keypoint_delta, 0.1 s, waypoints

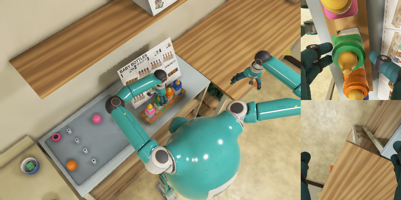R 554 1171 771, 0 100 1, -95 0 30, 126, tips 0 -75 146, 12 74 147, -12 74 147. L 73 1322 762, 2 100 -1, -53 2 85, 57, tips 0 38 145, 12 -36 146, -12 -36 147. Base. Camera 1453, 1 87 49, 100 -2 0

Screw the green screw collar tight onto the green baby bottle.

R499500500 L500501501497500483503499515t500494500i500506500m500505500 B499499500
